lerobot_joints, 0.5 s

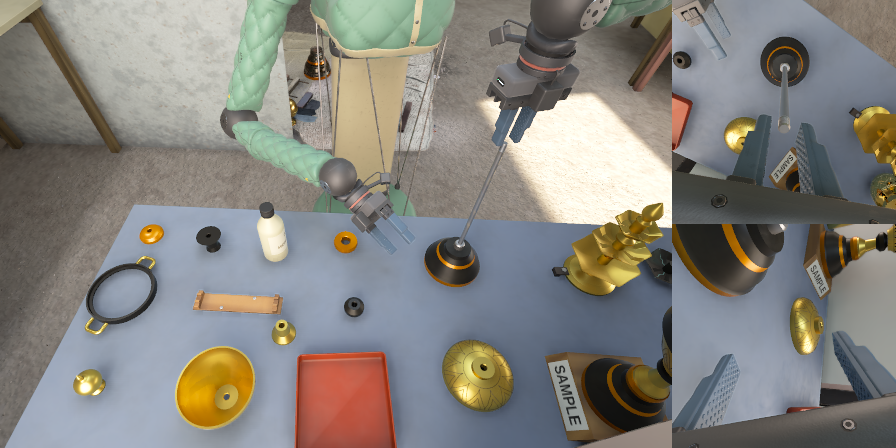R joints 1 26 -25 120 33 -43 83, 668 -74 106, 68 59 -42, 34 26 91, 81. L joints 102 38 -99 116 -83 84 -95, 672 72 399, 0 -1 -100, -15 99 -1, 23. Torso joints 796. Base. Camera 1137 -276 792, -62 7 -78, 12 99 0
{"right_j1.pos": 0.8, "right_j2.pos": 25.7, "right_j3.pos": -24.9, "right_j4.pos": 120.1, "right_j5.pos": 32.7, "right_j6.pos": -42.8, "right_j7.pos": 82.9, "right_grip.pos": 74, "left_j1.pos": 101.7, "left_j2.pos": 38.3, "left_j3.pos": -99.1, "left_j4.pos": 115.8, "left_j5.pos": -82.7, "left_j6.pos": 83.9, "left_j7.pos": -95.2, "left_grip.pos": 21, "t1.pos": 796.2, "forward.pos": 0.0, "left.pos": 0.0, "turn_left.pos": 0.0}

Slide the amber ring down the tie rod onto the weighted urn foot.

{"right_j1.pos": -2.1, "right_j2.pos": 25.4, "right_j3.pos": -27.9, "right_j4.pos": 126.0, "right_j5.pos": 1.5, "right_j6.pos": -50.7, "right_j7.pos": 72.4, "right_grip.pos": 74, "left_j1.pos": 101.5, "left_j2.pos": 37.5, "left_j3.pos": -94.7, "left_j4.pos": 109.9, "left_j5.pos": -71.6, "left_j6.pos": 82.5, "left_j7.pos": -91.8, "left_grip.pos": 59, "t1.pos": 795.1, "forward.pos": 0.0, "left.pos": -0.1, "turn_left.pos": 0.0}
